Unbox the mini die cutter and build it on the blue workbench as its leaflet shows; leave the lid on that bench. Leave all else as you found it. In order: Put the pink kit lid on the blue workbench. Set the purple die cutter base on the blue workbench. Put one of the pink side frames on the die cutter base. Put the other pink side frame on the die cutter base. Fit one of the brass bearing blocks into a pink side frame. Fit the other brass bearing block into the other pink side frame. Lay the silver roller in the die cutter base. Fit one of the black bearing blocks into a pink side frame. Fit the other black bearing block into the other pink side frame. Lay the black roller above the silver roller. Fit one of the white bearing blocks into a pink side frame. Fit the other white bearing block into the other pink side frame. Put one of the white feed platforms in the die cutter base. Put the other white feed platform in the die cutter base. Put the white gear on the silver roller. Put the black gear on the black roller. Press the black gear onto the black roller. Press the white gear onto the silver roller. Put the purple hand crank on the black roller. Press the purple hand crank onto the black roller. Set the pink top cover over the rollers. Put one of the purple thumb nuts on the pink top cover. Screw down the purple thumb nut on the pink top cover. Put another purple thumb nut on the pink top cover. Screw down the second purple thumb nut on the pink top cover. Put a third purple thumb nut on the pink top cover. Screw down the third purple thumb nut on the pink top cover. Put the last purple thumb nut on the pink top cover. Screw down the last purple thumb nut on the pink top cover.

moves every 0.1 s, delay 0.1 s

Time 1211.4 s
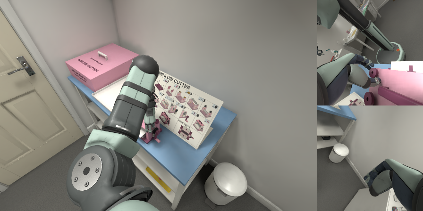C546 R632628194500600499556501583000t518537568i515538604m505537562r491534556e590522183 L491659362501600499469501595034t513484605i520437606m506438606r492467553e484559347 E554546

L500500498500448499500
L499500499500448499500
L499500499500448499500
L500499499500448500500
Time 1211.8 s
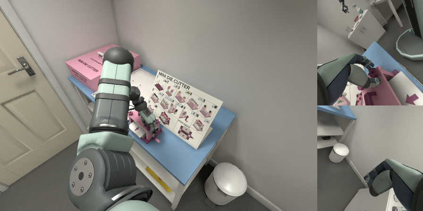C546 R633628194499600499556501583000t518537568i515538604m505537562r491534556e590522183 L491659363501600500411501546034t512484605i520437606m506437606r492466555e470552345 E554546

L500499499500448500500t500496500i500504500m500505500
L500499499501449500500t500494500i500506500m500506500
L499500500501450500500t500494500i500506500m500506500
L499499500501451500500t500495500i500506500m500506500
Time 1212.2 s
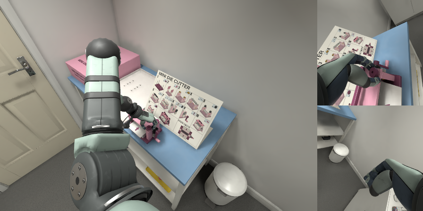C546 R633628194499600499556501583000t518537568i515538604m505537562r491534556e590522183 L491659363501600500404501471026t512480605i520441606m506442606r492466555e465546342 E554546

L500499500501461500500t500495500i500506500
L499499500501478500500t500497500i500501500m500501499
L498499500500501500500t501495499i500503499m499504498e495501499
L498500500500527500500t502490497i499505498m499506497r500500498e494504501
